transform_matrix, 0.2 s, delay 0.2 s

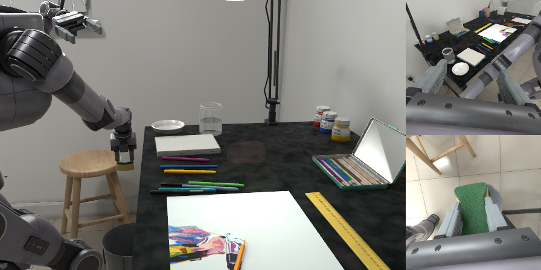R 519 36 569, 17 19 -97, 77 -64 1, 43. L 399 50 1062, -1 -94 -33, -97 9 -23, 94. Camera -412 -1098 1158, 74 59 -32, 62 -78 0
right matrix: 0.617 0.769 0.168 0.519 0.744 -0.640 0.194 0.036 0.257 0.006 -0.967 0.569; gripper: 0.043
left matrix: -0.250 -0.968 -0.007 0.399 -0.319 0.089 -0.944 0.050 0.914 -0.233 -0.331 1.062; gripper: 0.094

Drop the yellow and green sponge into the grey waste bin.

right matrix: 0.625 0.763 0.163 0.485 0.740 -0.646 0.187 -0.006 0.248 0.004 -0.969 0.487; gripper: 0.041
left matrix: -0.250 -0.968 -0.007 0.399 -0.319 0.089 -0.944 0.050 0.914 -0.234 -0.331 1.062
